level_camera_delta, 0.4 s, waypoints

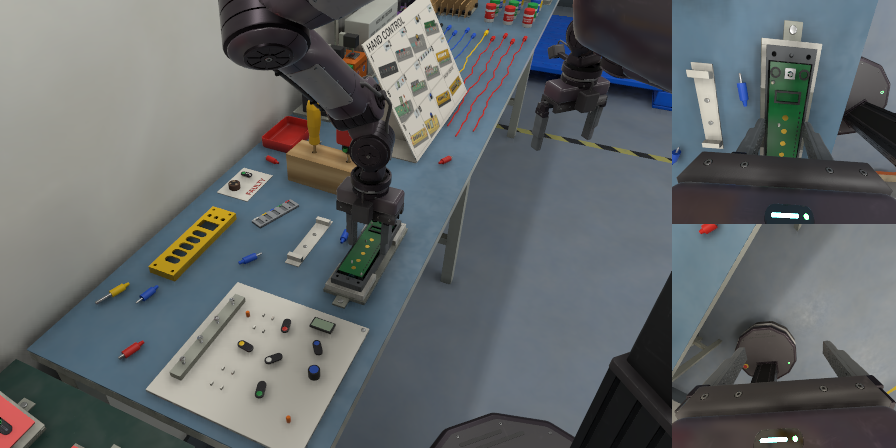R 445 557 957, 0 100 0, 94 0 33, 110. L 54 669 773, 0 100 -1, 90 0 -43, 53. Base. Camera 1493, -1 63 78, 100 1 0

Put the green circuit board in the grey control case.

R500500500 L500472499
